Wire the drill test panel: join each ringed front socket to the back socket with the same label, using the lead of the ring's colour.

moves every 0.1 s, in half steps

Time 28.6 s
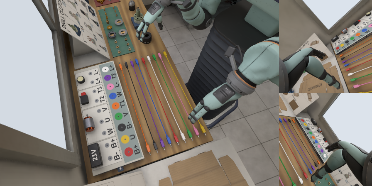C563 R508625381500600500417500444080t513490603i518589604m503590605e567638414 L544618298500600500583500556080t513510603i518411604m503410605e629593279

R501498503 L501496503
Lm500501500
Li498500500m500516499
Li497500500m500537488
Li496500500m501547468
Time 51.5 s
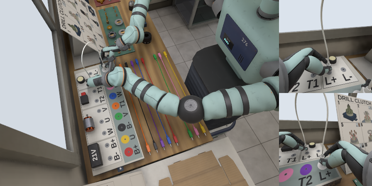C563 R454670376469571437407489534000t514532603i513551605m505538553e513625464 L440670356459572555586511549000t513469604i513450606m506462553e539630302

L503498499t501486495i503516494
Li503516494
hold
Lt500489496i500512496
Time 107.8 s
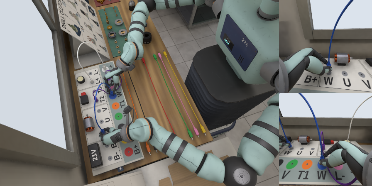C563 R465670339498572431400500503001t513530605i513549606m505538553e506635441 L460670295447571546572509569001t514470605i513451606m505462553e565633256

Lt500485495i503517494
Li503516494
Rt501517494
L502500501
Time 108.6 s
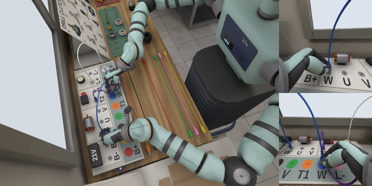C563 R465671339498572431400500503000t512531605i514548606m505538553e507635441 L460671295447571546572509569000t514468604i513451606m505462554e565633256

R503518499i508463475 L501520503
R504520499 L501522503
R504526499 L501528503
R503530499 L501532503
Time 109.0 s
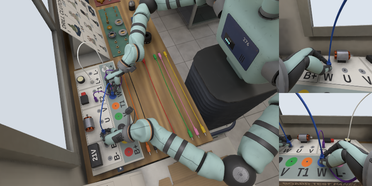C563 R465674339498572431400500503000t513532604i514550606m505538553e507637441 L460674295446571545572510569000t515467604i514450607m505462553e565635257

R501524496 L499524504t503467480i508539474
R505504497 L501506503
R504498499 L501500503
R503494499e495490496 L501494503
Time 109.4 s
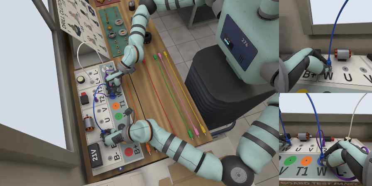C563 R465675339498572431400501503000t512532604i514549606m505538553e507638441 L460675295447571545572509569000t515467604i513450607m505462553e565636257

R503492499 L501494503
L501494503
hold
hold
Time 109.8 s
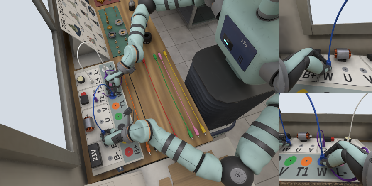C563 R465675339498573431400501503000t511532604i513549606m505538553e507637441 L460675295447572546572509569000t514467604i513450606m505462553e565636257

hold
hold
hold
Lt502481492i504522491
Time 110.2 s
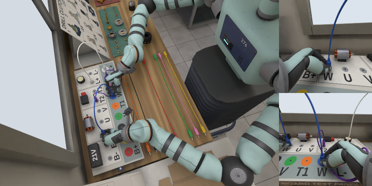C563 R465674339498573431400501503000t510532604i513549606m505538553e507637441 L460675295447572546572509569000t514467604i513450607m505462553e565636257

Lt501500500i500501500
Lt500501500i500499500
Lt500501500i500499500
Lt500501499i500499499
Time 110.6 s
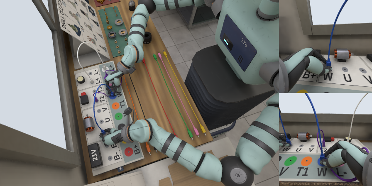C563 R465674339498573431400501503000t510532604i513549606m505538553e507637441 L460675295447572546572509569002t514470604i513447607m505462553e565636257

Lt500502499i500498499
Lt500508500i500494499m500501504
Li500495499
Lt499505501i500498499m500501506
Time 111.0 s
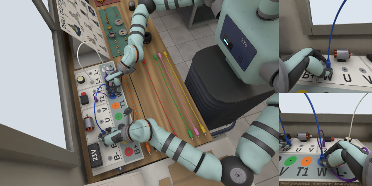C563 R465674339498573431400501503000t510532604i513549606m505538553e507637441 L460675295447572546572509569011t514476604i513443605m505463556e565636257

Li500501500m500500505
hold
L504494499503502499500m500499503
L503490497506506495500m500500502e495478496
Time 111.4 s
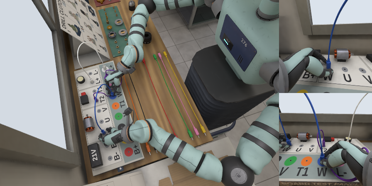C563 R465674339498573431400501503000t510532604i513549606m505538553e507637441 L460674295448571547573507568011t513477605i513444606m505463561e565635256

L501484496508508494500e492468493
L501484496508508494500m500500501e493472496
L501488498506506494500
L500490500505504497500
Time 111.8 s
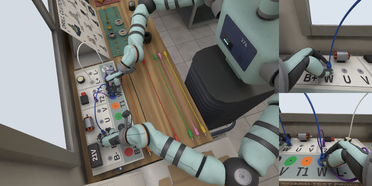C563 R465674339498573431400501503000t510532604i513549606m505538553e507637441 L460672295454571554576500565011t513477605i513444606m505463562e565629255

L502494501503502499500
hold
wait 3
Lt500495500i500506500
L502494501
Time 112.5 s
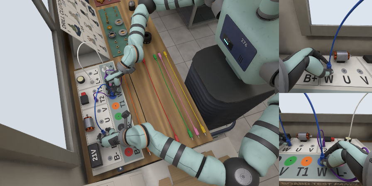C563 R465674339498573431400501503000t510532604i513549606m505538553e507637441 L459672294455571554577500564010t513476605i513445606m505463562e564629255

Lt500495500i501507500
Lt500495500i501507500
Lt500495500i501504500
Lt500498499i500505498
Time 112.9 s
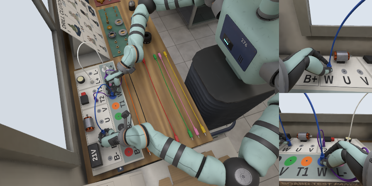C563 R465674339498573431400501503000t510532604i513549606m505538553e507637441 L459672294455571554577500564002t513472605i513450607m505463562e564629255

Lt500493497i501510496m500500499
Lt501488495i502514494m500500497
Lt502486495i503514494
Lm500500497
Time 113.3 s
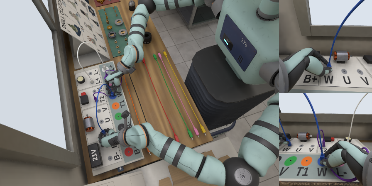C563 R465674339498573431400501503000t510532604i513549606m505538553e507637441 L459672294455571554577500564001t513471604i513452605m505463560e564629255

Lm500500497
hold
L504494501m500500497
L504492501
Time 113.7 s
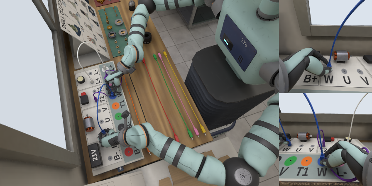C563 R465674339498573431400501503000t510532604i513549606m505538553e507637441 L459672294455571554577500564001t513471604i515452605m505463557e564629255

hold
Lm500500498
hold
hold
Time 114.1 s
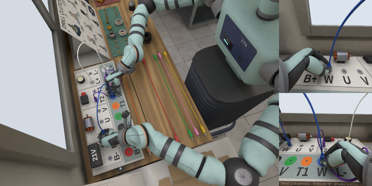C563 R465674339498573431400501503000t510532604i513549606m505538553e507637441 L459672294455571554577499564001t513471604i515452605m505463554e564629255

L505494504t504476489i503524488
L507498504t507463478i507536475
L507506504t508458471i509541467m500499500
L505514504m500499499
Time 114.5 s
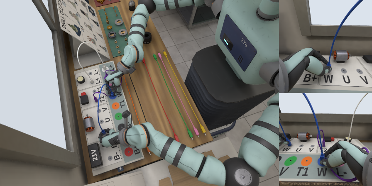C563 R465674339498573431400501503000t510532604i513549606m505538553e507637441 L460672295454570554577500564000t513469603i514451605m505463554e565629255

L505522504
L505528504t507462473i510543466
L505532506i511544464
L503530505i511545465
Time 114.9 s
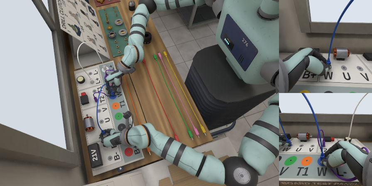C563 R465674339498573431400501503000t510533604i513550606m505538553e507637441 L460675295454570554577501564000t516465602i513448606m505462553e565632256

L501512503
L502498501
L500494500
L501490498
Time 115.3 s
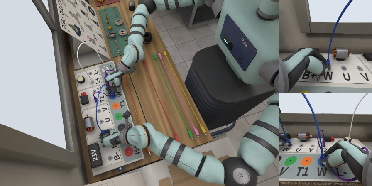C563 R465674339498573431400501503000t510533604i513550606m505538553e507637441 L460675295455571554577500564000t515465602i513448606m505462553e565631255

hold
L502492501500500500500
hold
hold
Rt507532481i507465478 Lt502480490i505527488
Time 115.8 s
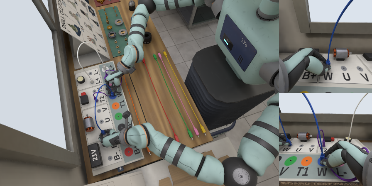C563 R465674339498573431400501503000t510533604i513549606m505538553e507637441 L460675295455571554577500564000t514465602i513448606m506462553e565631255

Rt505517492i503479490m500500502 Lt501500500i500501500
Rt503498499i500499498m500499505 Lt500501500i500499500
Rt503491501i498506499m500499506 Lt500501500i500498500
Rt503490501i497507499m500500505 L504496499t501501499i500498499
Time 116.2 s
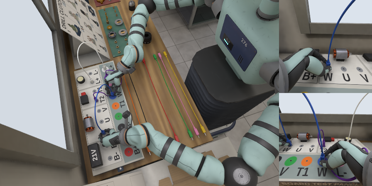C563 R465674339498572431400501503005t512527604i513553605m505537558e507637441 L460674295455571554577500564002t514468603i513445606m506462553e565631255

Rt503491501m500500502 Lt501501499i500498499
Rt501496500m500500502 Lt500507500i500496499m500501503
Rt500499500i500501500 Lt499507502i500498500m500502504
Rt499501500i500499500m500500502 Lt499506502i500501500m500500505
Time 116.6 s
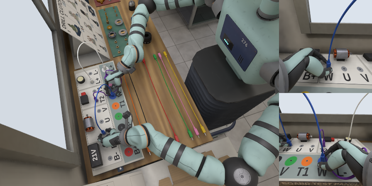C563 R465674339498572431400501503012t513522605i513557605m505537561e507637441 L460674295455571554577500564008t514474603i513442605m506464556e565631255

Lt499504502i500502500m500500505
R503494503 L504492499m500500505
R503486509 L508486496m500500504
R505474516502500501500 L514474490498500499500
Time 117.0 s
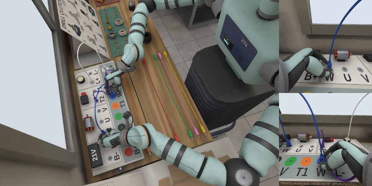C563 R465673340498573431400501503011t513523605i513556605m506537562e507636442 L461672294455571554577500564011t513477605i513444605m506464561e565630255

R507458525504500501500 L521458486496502499500
R513442525512498502500 L526442489489502494500e508446482
R526428517524494503500 L531428501479504487500
R532430512534494505500 L535428509470506482500
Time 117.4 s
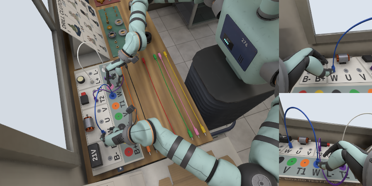C563 R469660345498581441400498501011t513523605i513556605m506537562e505626445 L467660292461579546578503562011t513477605i513444605m506463562e567619250

R529440513537494503500 L536440511468508481500
R526456517537492503500 L536456507468508481500
R520474523536492505500e492448487 L534474505468508481500
R513488525536494505500 L535488503470506482500
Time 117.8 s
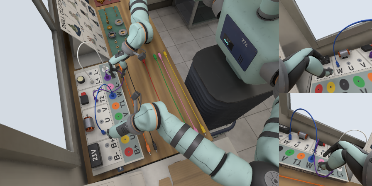C563 R474653350497594466400495495011t513523605i513556605m506537562e503613442 L475653293474593527582506557011t513477605i513444605m506463562e566608251

R510500528536494505500 L536498499470506482500
R509506530536492505500 L537506497468508481500
R509510530534494505500 L537512497468508481500
R507512530532494504500 L539514498468506481500
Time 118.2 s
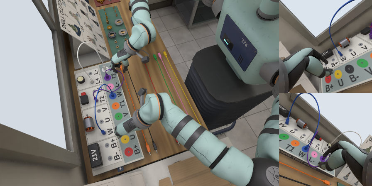C563 R475656358494599491401493488011t513523605i513556605m506537562e502608440 L483655291488599505586508551011t513477605i513444605m506463562e565603252

R505512529532494504500 L539514496468506481500
R505512529532494504500 L537514495468506481500
R507512530532494504500 L539514498468506481500e482486517
R507514530534494505500 L539514498470506482500
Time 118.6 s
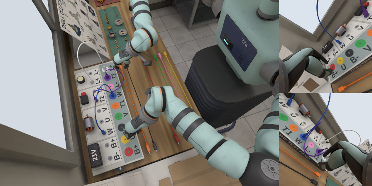C563 R476659365491598516402494482011t513523605i513556605m506537562e502606437 L492659290502598481589507544011t513477605i513444605m506463562e563600254

R507518532534494505500 L539518498470506482500
R509520532534494505500 L537520497470506482500
R508522534536494505500 L537522497470506482500
R508528534536494505500 L537526495470506482500
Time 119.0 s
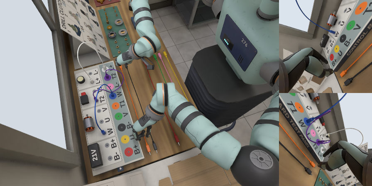C563 R477664373485590541403496475011t513523605i513556605m506537562e501605434 L500664288513590458592505538011t513477605i513444605m506463562e559600258

R509534532536494505500 L539532496467506483500
R507538532536494505500 L539538498467508483500
R507540532534494506500 L537542497470506482500
R506536527528494505500 L530536497475504486500
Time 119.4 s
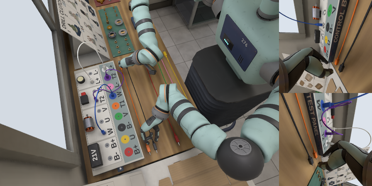C563 R478673381479575563405499470011t513523605i513556605m506537562e500608429 L508673286521575438594501533011t513477605i513444605m506463562e554602263

R505524518518496502500 L521524498484504491500
R505512510510498501500 L515512500491502495500
L508504501
hold
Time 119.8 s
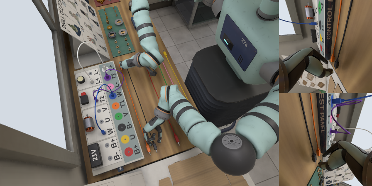C563 R478676383478571567405500468011t513523605i513556605m506537562e500610427 L511676285522571433595500532011t513477605i513444605m506463562e551604265

hold
L502496501
R502498501
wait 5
L502500501
hold
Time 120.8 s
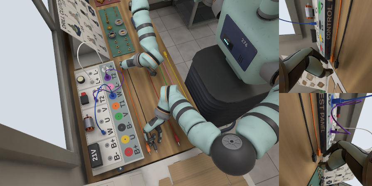C563 R478676383478571567405500469011t513523605i513556605m506537562e500610427 L511676285522571433595500532011t513477605i513444605m506463562e552604265

hold
hold
R504502501 L502502501
R503510503 L502510501
R503520503 L501518503
